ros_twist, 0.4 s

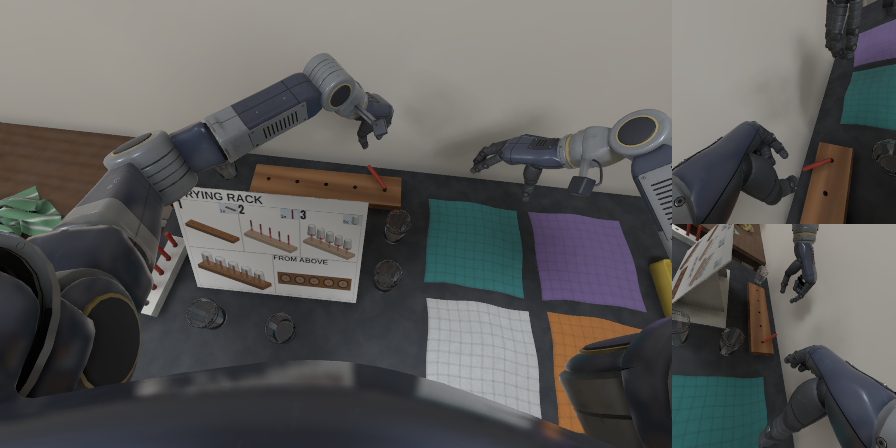R 494 -311 252, 0 0 -100, 57 82 0, 96, tips 15 -12 123, 21 106 124, 4 106 125, -13 107 122, -28 104 102. L 587 -32 248, 1 0 -100, -71 70 -1, 16, tips 15 -25 124, 16 -68 126, 6 -44 74, -10 -40 66, -21 -39 59. Base. Head 6 64. Camera 96 4 800, 43 5 -90, 10 -99 0

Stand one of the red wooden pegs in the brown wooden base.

right_twist: {linear: {x: 0.000, y: 0.001, z: 0.000}, angular: {x: 0.00, y: 0.00, z: 0.00}}
right_gripper: {position: 0.096}
right_thumb: {thumb_x: 0.000, thumb_y: 0.000, thumb_z: 0.000}
right_index: {index_x: 0.000, index_y: 0.000, index_z: 0.000}
right_middle: {middle_x: 0.000, middle_y: 0.000, middle_z: 0.000}
right_ring: {ring_x: 0.000, ring_y: 0.000, ring_z: 0.000}
right_little: {little_x: 0.000, little_y: 0.000, little_z: 0.000}
left_twist: {linear: {x: -0.019, y: 0.229, z: 0.003}, angular: {x: 0.00, y: 0.00, z: 0.00}}
left_gripper: {position: 0.015}
left_thumb: {thumb_x: 0.000, thumb_y: -0.003, thumb_z: 0.000}
left_index: {index_x: 0.000, index_y: 0.000, index_z: 0.000}
left_middle: {middle_x: 0.000, middle_y: 0.000, middle_z: 0.000}
left_ring: {ring_x: 0.000, ring_y: 0.000, ring_z: 0.000}
left_little: {little_x: 0.000, little_y: 0.000, little_z: 0.000}
cmd_vel: {linear: {x: 0.000, y: 0.000}, angular: {z: 0.000}}
head: {pan: 0.00, tilt: 0.00}
